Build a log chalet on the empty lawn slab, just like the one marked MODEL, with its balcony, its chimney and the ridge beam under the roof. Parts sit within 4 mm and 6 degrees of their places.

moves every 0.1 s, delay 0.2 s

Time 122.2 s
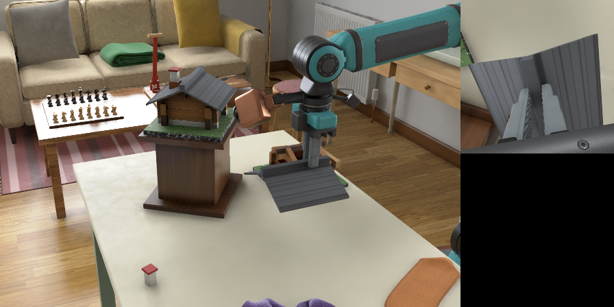C524 R552628528500600500536500407013

R519498575
R511499577
R504499578
R499499579501499500500
R497500579
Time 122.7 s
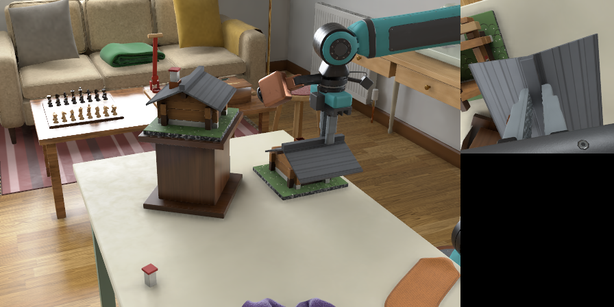C524 R561628561500600500536500407013

R496504577
R497512565
R497520551
R498523530
R499520515
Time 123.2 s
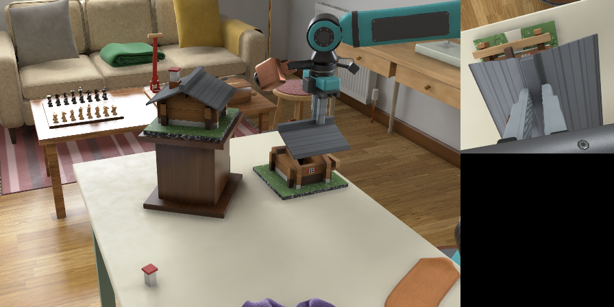C524 R560631589500600500537500407013

R500512504
hold
hold
R500499500
hold
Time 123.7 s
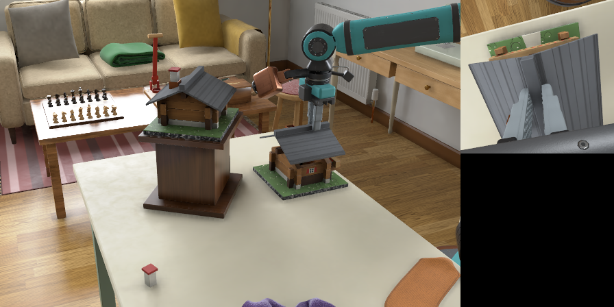C524 R559638594500600501537501407013

hold
hold
R501499499
R501499498
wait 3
R501505500
R502511500
